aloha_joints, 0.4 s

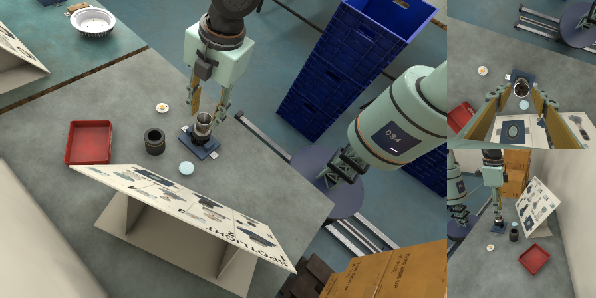R joints 37 44 93 1 42 -46, 704 -498 150, 1 0 -100, -16 99 0, 61. Torso joints 167. Base. Camera 1057 -246 678, -49 -23 -84, -66 73 19
[0.639, 0.776, 1.629, 0.013, 0.730, -0.811, 0.34, 0.167, 0.000, 0.000, 0.000]

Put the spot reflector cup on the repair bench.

[0.636, 0.787, 1.628, 0.001, 0.725, -0.798, 0.34, 0.167, 0.000, 0.000, 0.000]
